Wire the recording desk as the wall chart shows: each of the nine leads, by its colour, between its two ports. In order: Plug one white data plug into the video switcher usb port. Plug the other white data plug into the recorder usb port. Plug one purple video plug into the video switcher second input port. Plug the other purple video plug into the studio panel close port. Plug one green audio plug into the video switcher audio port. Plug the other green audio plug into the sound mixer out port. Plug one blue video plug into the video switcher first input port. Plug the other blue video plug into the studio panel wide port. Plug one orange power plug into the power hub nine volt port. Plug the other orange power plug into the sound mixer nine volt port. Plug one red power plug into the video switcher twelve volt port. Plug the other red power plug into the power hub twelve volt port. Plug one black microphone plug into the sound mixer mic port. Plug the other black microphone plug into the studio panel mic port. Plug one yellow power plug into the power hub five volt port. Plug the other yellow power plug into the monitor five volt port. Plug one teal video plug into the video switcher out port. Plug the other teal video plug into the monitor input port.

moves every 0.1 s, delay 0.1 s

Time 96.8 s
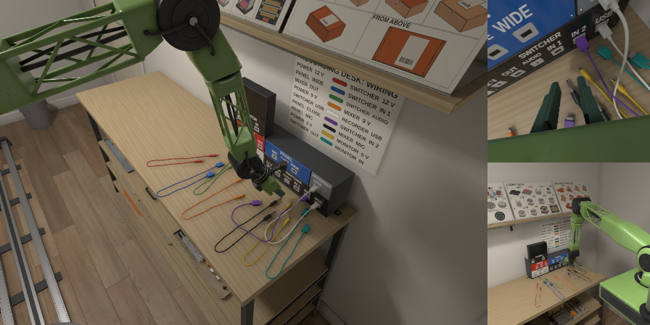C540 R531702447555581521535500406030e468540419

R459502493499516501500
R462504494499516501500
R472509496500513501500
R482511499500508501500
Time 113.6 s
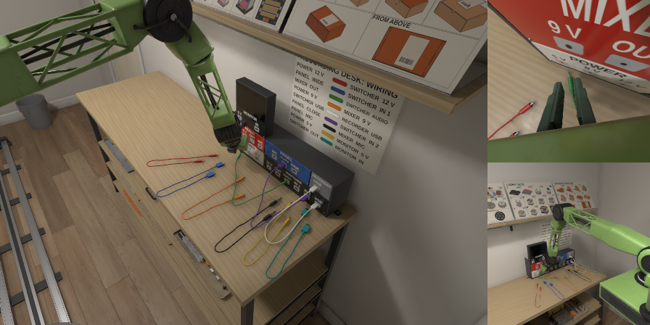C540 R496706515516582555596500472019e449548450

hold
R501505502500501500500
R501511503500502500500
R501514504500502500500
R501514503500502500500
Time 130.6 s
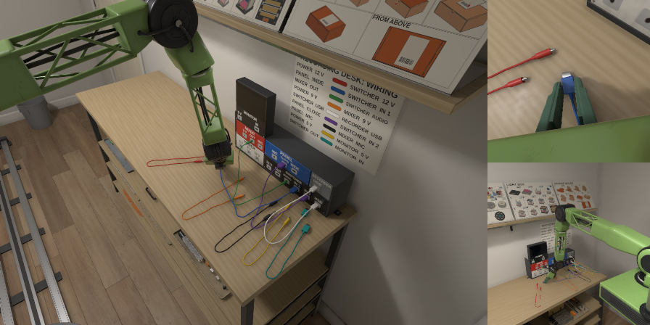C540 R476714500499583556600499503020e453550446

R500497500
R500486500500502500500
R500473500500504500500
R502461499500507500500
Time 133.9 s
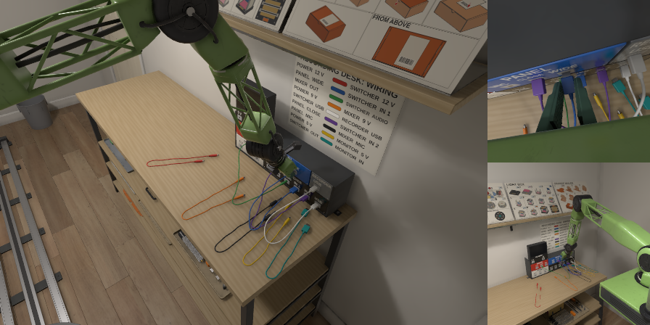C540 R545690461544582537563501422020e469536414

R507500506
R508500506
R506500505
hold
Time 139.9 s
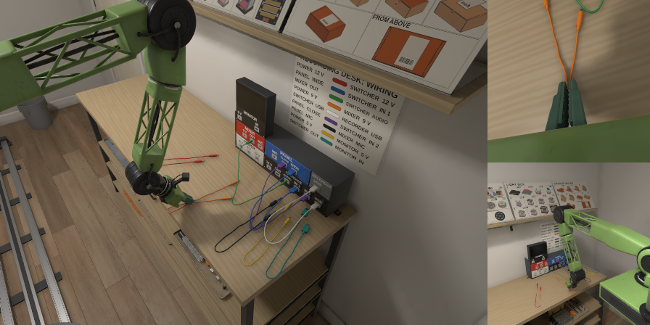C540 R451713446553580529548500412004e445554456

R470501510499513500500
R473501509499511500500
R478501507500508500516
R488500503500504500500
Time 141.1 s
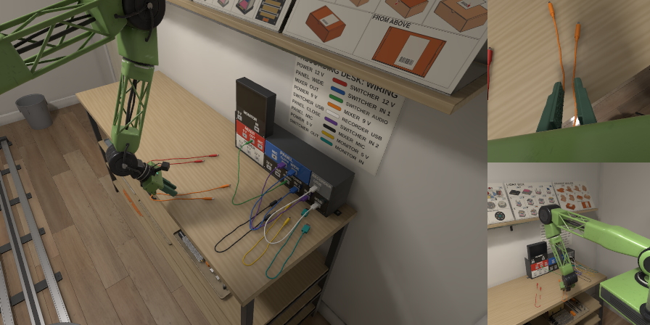C540 R443706452558580518529500404020e431544467

R545496513
R546497513
R545498513
R545497512
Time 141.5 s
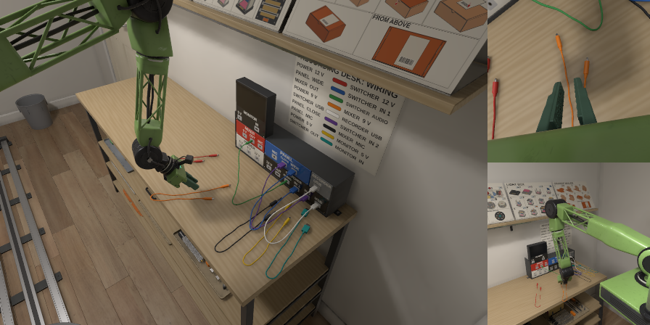C540 R461704458558580517529500404020e437540460

R543496512
R536497510
R526498508
R513499504
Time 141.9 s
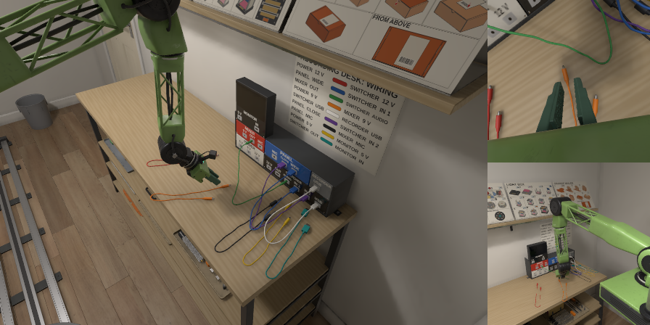C540 R481703464558580517529500404020e444537451

R503500501
hold
hold
R500500500
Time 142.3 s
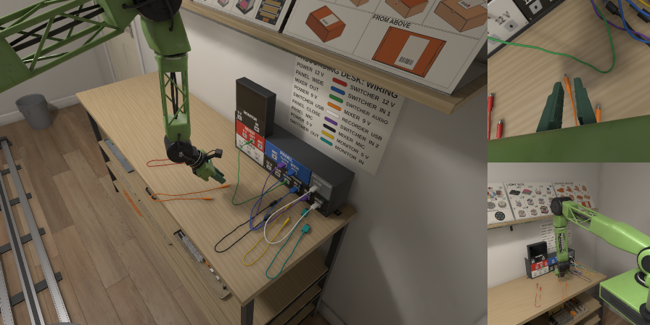C540 R483703464558580518529500404020e444537451

hold
hold
R501500499
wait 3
R501509504500499500500
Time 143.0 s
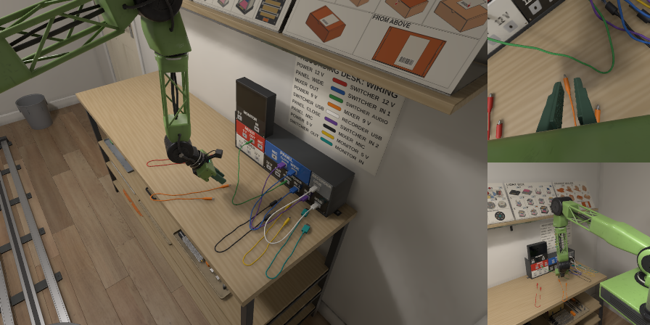C540 R483703464558580518529500404020e444537451

R503518508500497500500
R503520507500496500500
R502518504500497500500
R501515502
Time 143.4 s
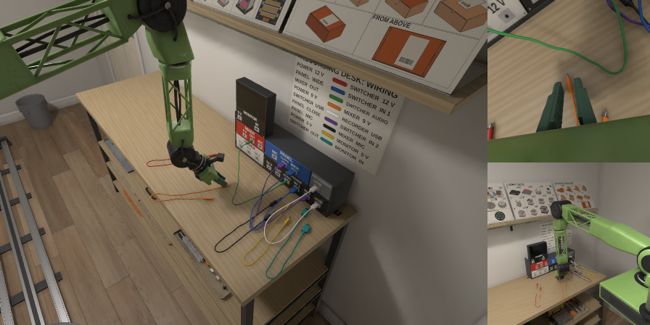C540 R484711467557580520534500406020e446545452

R500512501
R500507500
R500503500
hold
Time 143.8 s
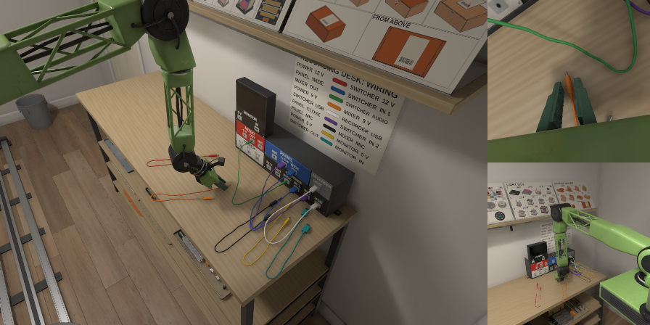C540 R484715467557580520534500406019e447549452

R500500500500500500481
hold
hold
hold
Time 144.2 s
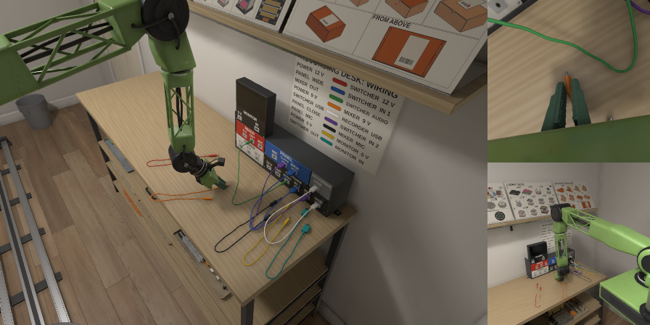C540 R484715467557580520534500406010e447549452

hold
hold
R500498500
R500486500500499500500
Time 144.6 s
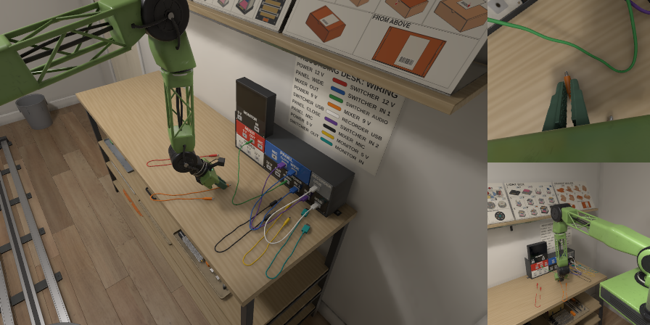C540 R484714467557580520534500406009e446548452

R499474504500497500500
R493477521500494500500
R490487539500491500500
R493495549500490500500
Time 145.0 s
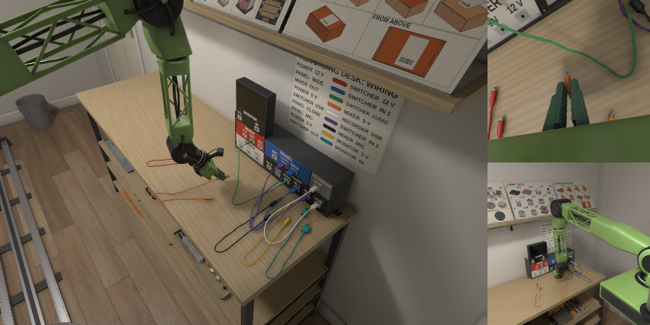C540 R482706476555580525542500409009e442540455

R500499550500490500500
R514503547500490500500
R526506543500489501500
R533506536501490501500
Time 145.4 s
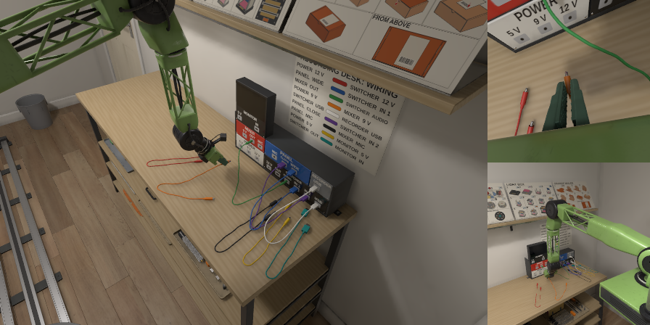C540 R487707497550580533556499417009e438543459

R534505531501491500500
R530504525501494500500
R524502518500497500500
R513500509500498499500
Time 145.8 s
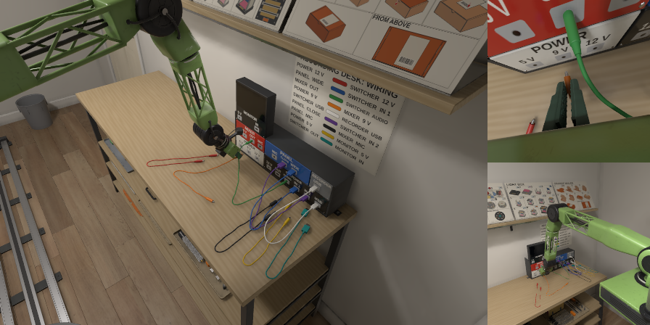C540 R500708509546580538563500423009e442549458

R504500503
hold
hold
R504500501500501500500
R507500503500502500500
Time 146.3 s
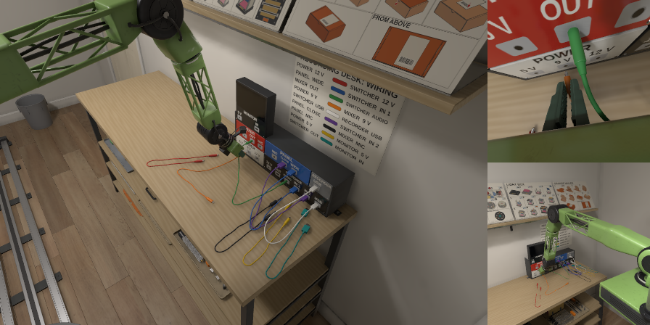C540 R501708510547580538564499423009e442550458

R507501504
R505501504
R506500505
R507500506
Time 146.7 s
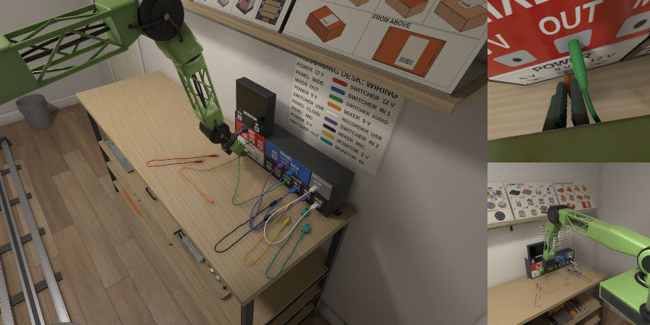C540 R503709512547580537563500422009e442551458

R508500506
R508500506
hold
hold
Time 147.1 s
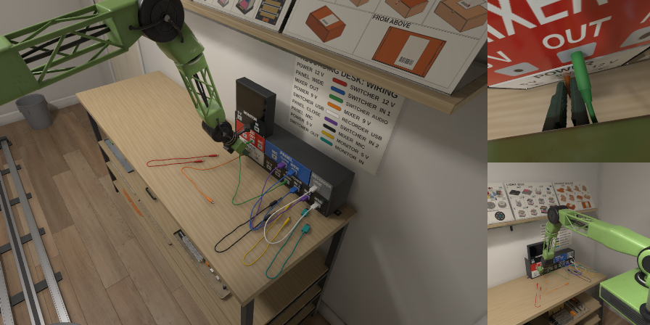C540 R505709513546581537563500422009e442552458

R502500501
R500500499
R499499499
hold
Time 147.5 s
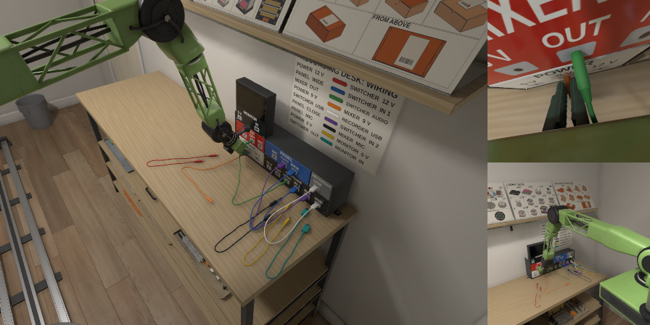C540 R505709513547580538563500422009e442551458

hold
R499500498500500500511
hold
hold
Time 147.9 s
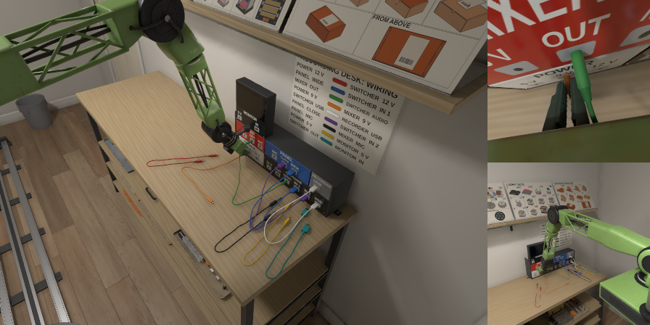C540 R504709512547580537563500422016e442551458

R500500500
R496495497
R488485491501501500500
R482481484501505500500
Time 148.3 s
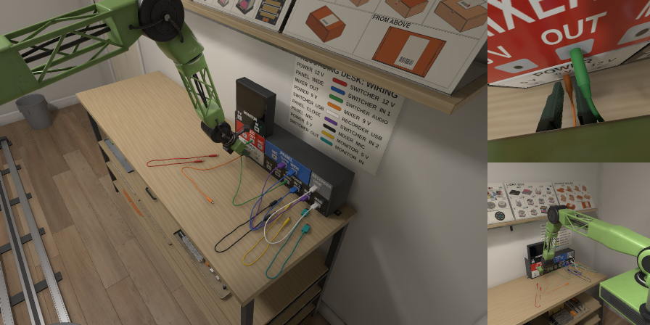C540 R503707511547580537562500422020e442547458

R478485479500512501500
R476492477500517501500
R476495477500519500500
R477498477499519500500
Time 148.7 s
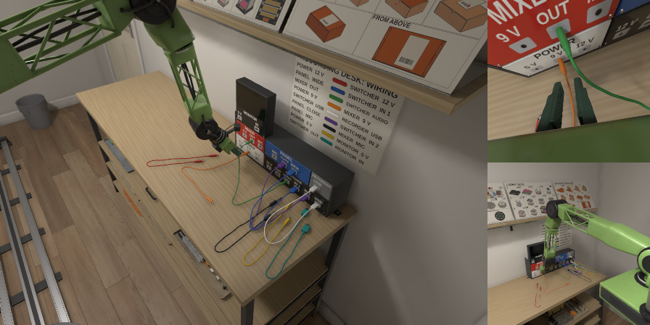C540 R493701502553580529546501411020e436539461

R478499478499519501500
R478498478500519501500
R478497477500518501500
R479499477499518501500
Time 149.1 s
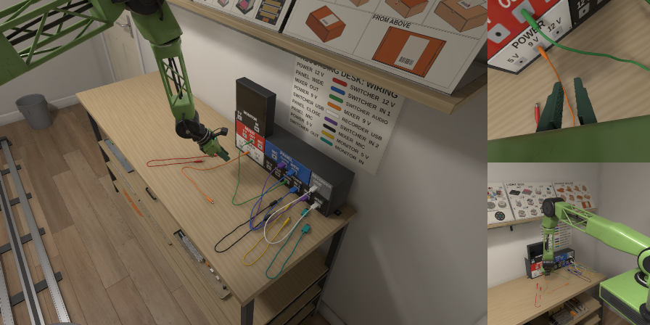C540 R483700491558580513519501402020e430536465

R481499477499519500500
R482499475500519500500
R483499473500519501500
R485500473499519501500
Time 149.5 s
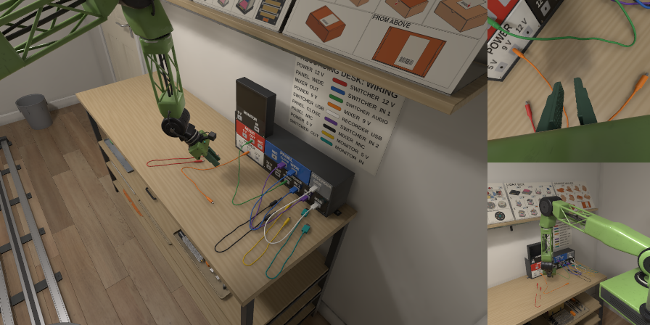C540 R475699480559581496491502400020e425534468

R487500473499519501500
R489499471500519501500
R493499468500519501500
R496500468500518501500
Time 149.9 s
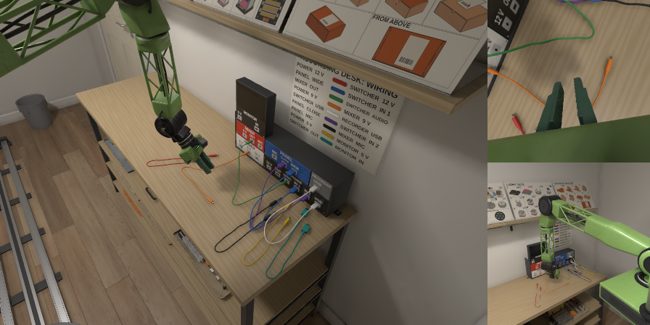C540 R470699467554582480463501407020e426532467

R498501468500518500500
R499502466499519500500
R500504465499519501500
R500510473500517501500
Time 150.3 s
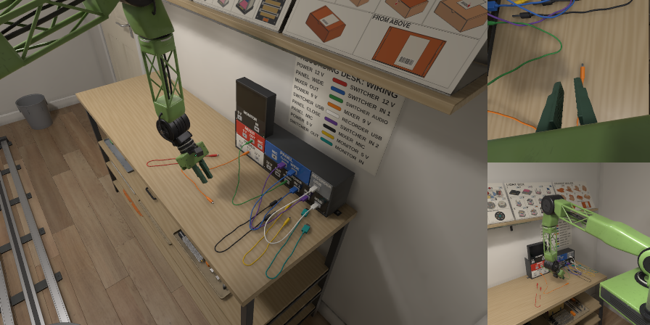C540 R469699452546582465439501421020e431533463

R501518486500515501500
R501518497500511501500
R500510500500505500500
hold
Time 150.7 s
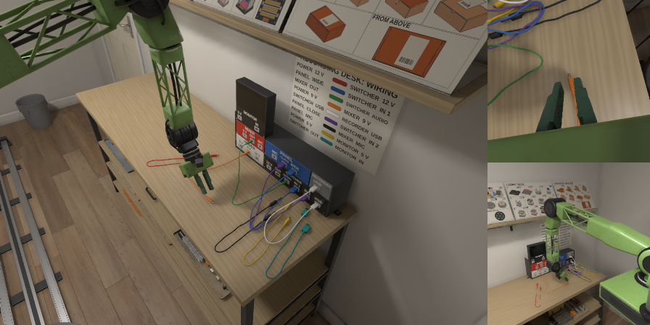C540 R470706447537582457425500434020e435539462

hold
hold
R501506498499499500500
R502511497499498500500
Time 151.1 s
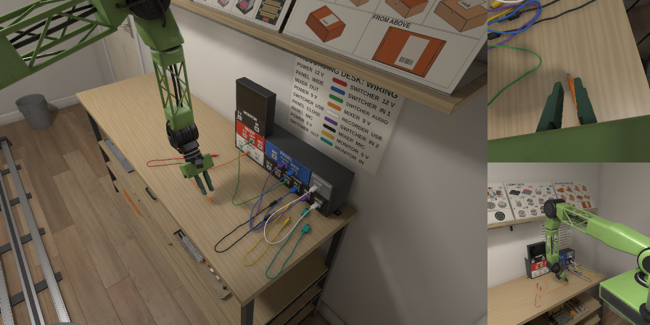C540 R470706447538582457424500435020e435540462

R503514497499498499500
R503513496499498499500
R502512498
R501511500
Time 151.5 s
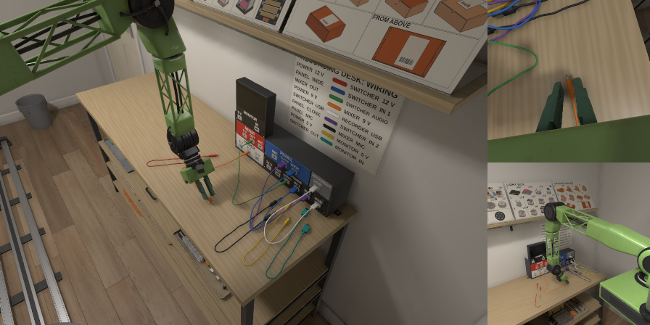C540 R471712445539581457426500433020e436546462

R500507500
R500503500
R500501500
R500500500500500500480
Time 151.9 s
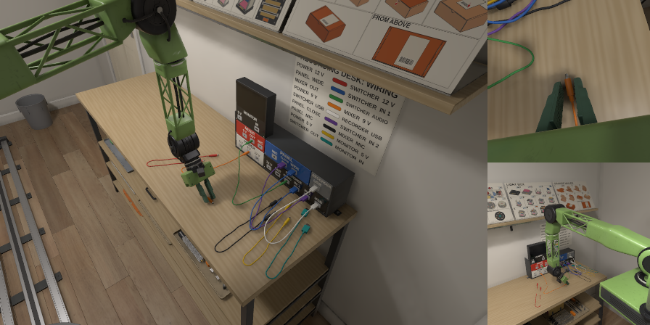C540 R471715445539581457426500433020e437548463

R500500500
hold
hold
hold
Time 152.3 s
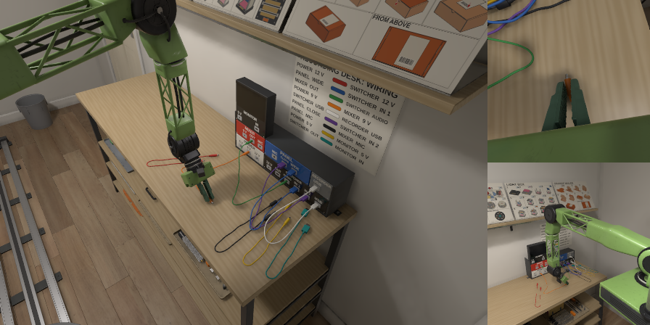C540 R471715445539581457426500433009e437548463

hold
R500498500500499500500
R500487501500496500500
R501474502500492500500
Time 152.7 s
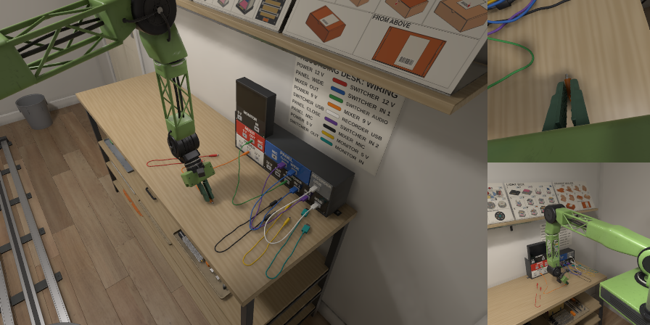C540 R471714445540581457427500431009e436546462

R503469505500488500500
R506471511499484500500
R508479519499482500500
R511485527500482500500
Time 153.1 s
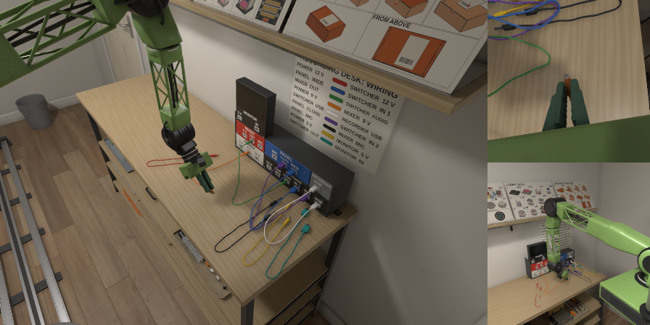C540 R473701449548581466443499418009e433534461

R512491530500482500500
R512493531500482500500
R512494530501482500500
R512496530501482501500
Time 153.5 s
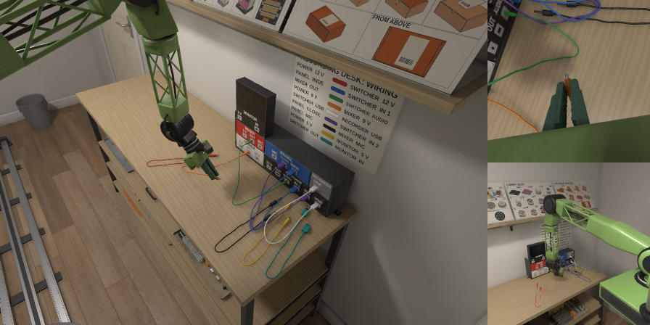C540 R478697463555581480468499405009e431531462

R511497530500482501500
R511497529500482500500
R511496529501482500500
R511497530501482500500
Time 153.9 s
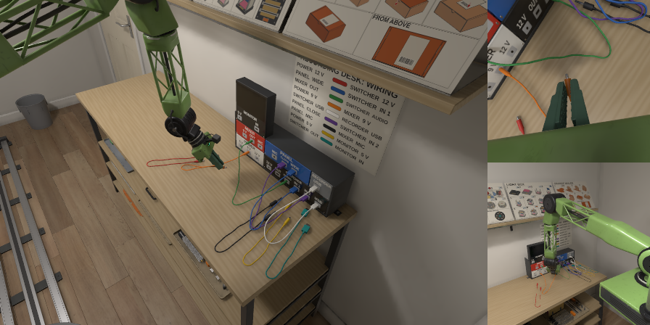C540 R483695476558581496495499400009e431530462

R510497530501482500500
R509497530500482500500
R510496530500482501500
R510496531501482501500
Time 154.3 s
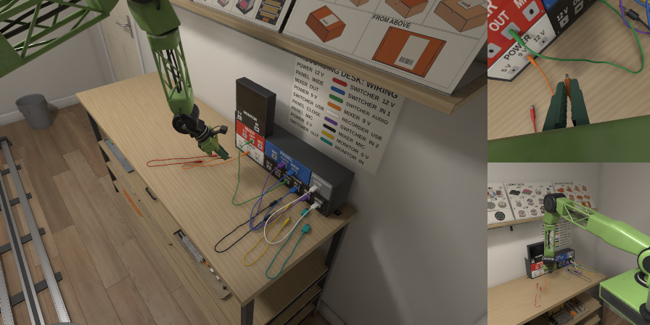C540 R487694490557582512523499403009e432530461

R510496531501482500500
R510497532500482500500
R511497534500482501500
R512496533501482501500
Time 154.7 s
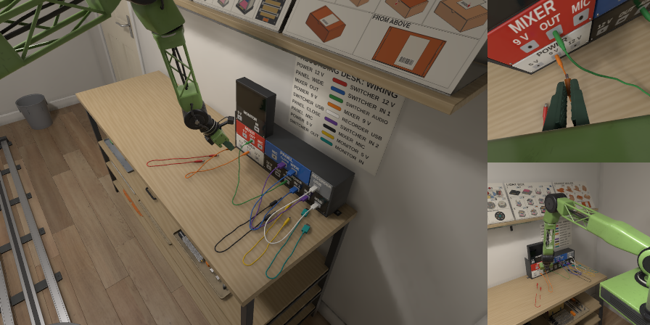C540 R491692504551582527548499412009e434531460

R513497529501486500500
R513498524501491500500
R509499514
hold
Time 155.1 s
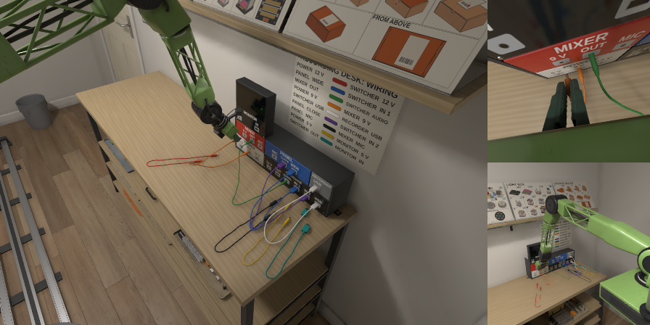C540 R496691516544582536564499423009e435534459

R500499500500500500500
hold
hold
hold
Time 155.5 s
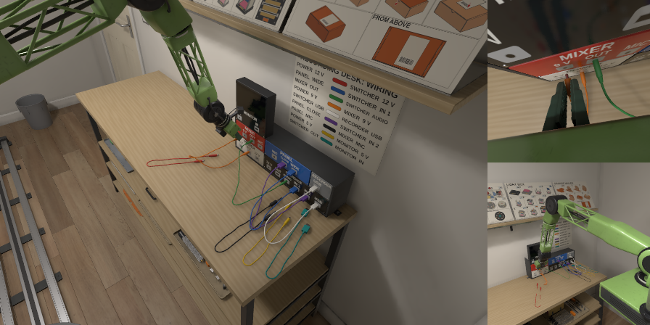C540 R497691516544582536564500423009e435533459

hold
hold
hold
hold
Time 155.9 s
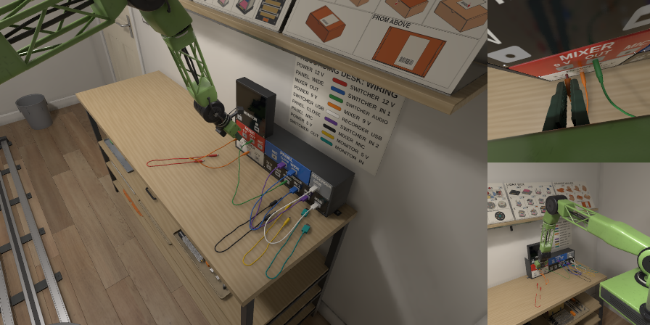C540 R497691516544582536564500423009e435533459

hold
hold
hold
R503499502
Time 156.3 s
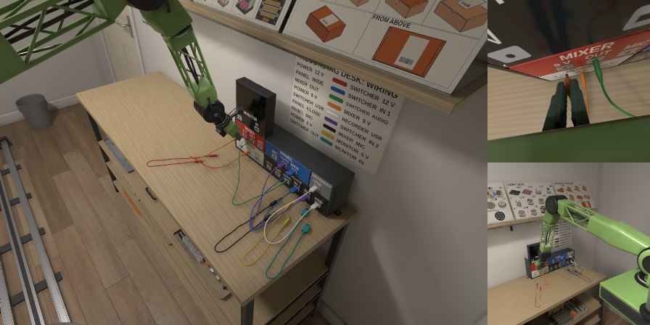C540 R497691516544582536564500423009e435533459

R505498504
R506499505
R506500505
R506500504
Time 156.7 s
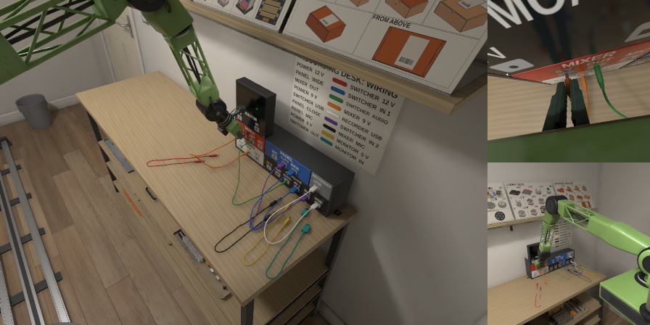C540 R499691518544582536564499423009e436534459

R506500505
R507500506
R507500506
R506500506
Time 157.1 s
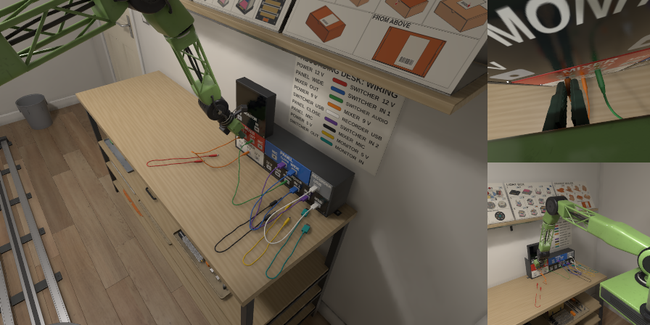C540 R500691519544583535564499423009e436535459

R503499503
R501499501
R499499499
R498499499
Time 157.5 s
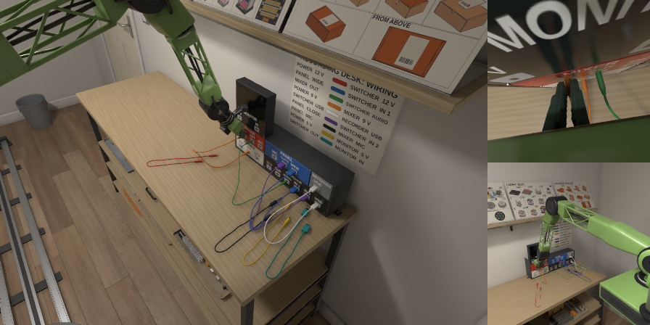C540 R500691519544582536564500423009e436535459

hold
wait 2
R498499499500500500511
hold
hold
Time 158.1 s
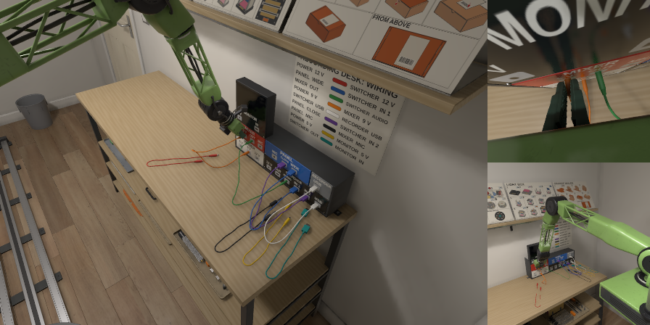C540 R500691519545582536563500423010e436535459

hold
R496495496
R489485491
R479481486500503500500
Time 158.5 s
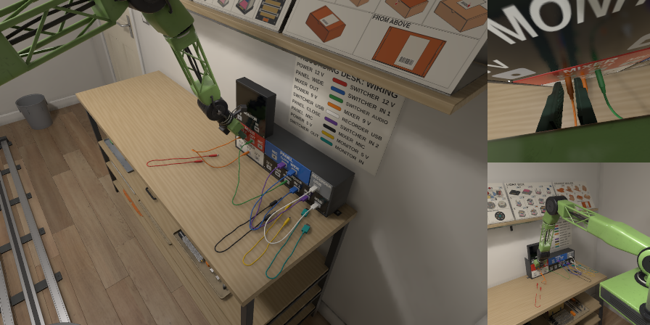C540 R499689518544582536564499423020e435531458

R467487482500508500500
R457495482500511500500
R452499486500513500500
R462500491500511500500
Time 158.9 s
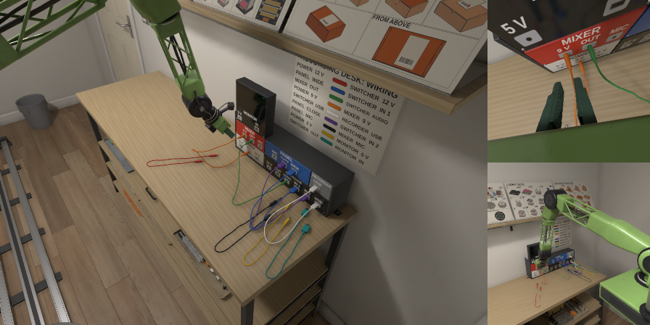C540 R483684510549582531553500415020e425522463

R482501497
hold
hold
R500500500
